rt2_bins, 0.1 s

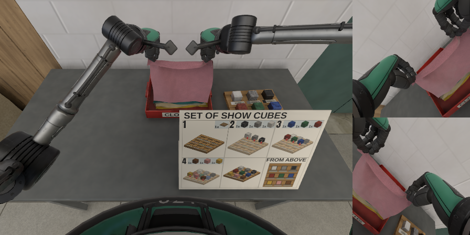R 574 -101 282, 30 -2 -95, 92 25 29, 0, tips 15 39 124, 21 52 126, 5 52 125, -13 47 122, -27 49 109. L 575 77 281, 30 1 -95, -92 25 -29, 0, tips 15 -42 123, 21 -54 125, 4 -53 124, -12 -50 122, -28 -52 109. Base. Head 0 54. Camera 79 0 623, 58 0 -82, 0 -100 0

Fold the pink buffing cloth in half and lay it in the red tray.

0 128 129 125 128 128 128 255 128 128 128 128 128 128 128 128 128 128 128 128 128 128 128 129 128 125 128 128 128 255 128 128 128 128 128 128 128 128 128 128 128 128 128 128 128 128 128 128 128 128
